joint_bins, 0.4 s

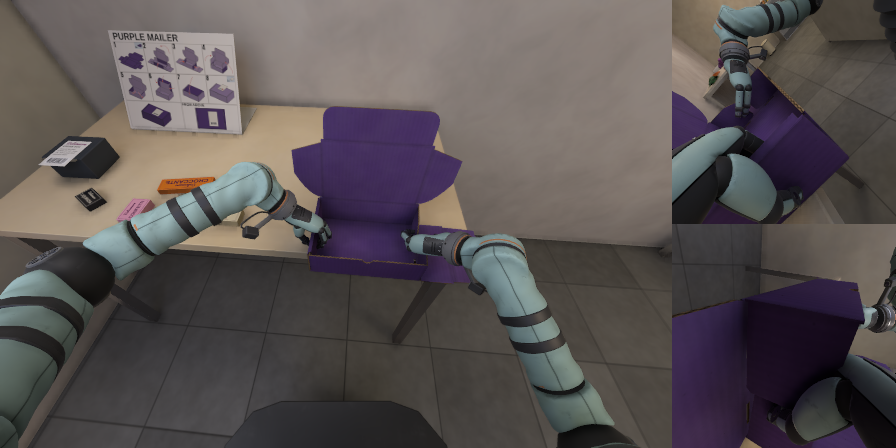R joints 15 26 -7 118 62 -69 -63, 515 -189 835, 79 -9 -61, 8 100 -5, 0, tips 13 37 102, 17 46 104, 3 46 103. L joints 61 40 -52 88 113 -75 -26, 497 52 830, 0 -4 -100, 6 100 -4, 6, tips 14 -33 102, 17 -51 104, 3 -52 104. Torso joints 212. Base. Head 0 42. Camera 160 0 1327, 62 0 -78, 0 -100 0

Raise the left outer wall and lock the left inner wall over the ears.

125 128 128 126 127 134 121 0 128 128 128 128 128 128 128 128 128 128 127 128 125 129 128 126 0 128 123 126 128 132 127 128 131 127 128 128 128 128 128 128
